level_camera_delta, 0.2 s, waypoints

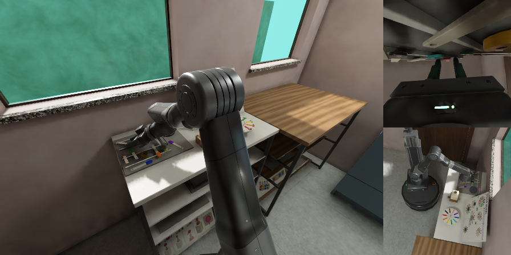R -288 465 571, -84 53 13, -15 0 -99, 31. Base. Head 42 34. Camera 496, 0 55 83, 100 0 0

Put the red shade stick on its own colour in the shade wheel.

R499500501500500500469 B500500500
